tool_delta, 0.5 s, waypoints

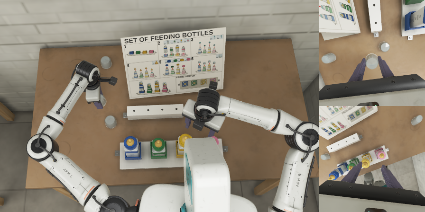R 124 1192 397, 0 100 0, 88 0 -47, 75. L -267 1344 578, 0 100 0, 6 0 -100, 47. Base. Camera 1446, -1 93 38, 100 1 0

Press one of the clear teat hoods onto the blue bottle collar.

R500500500500500500500 L505508475500500500491 B500500500
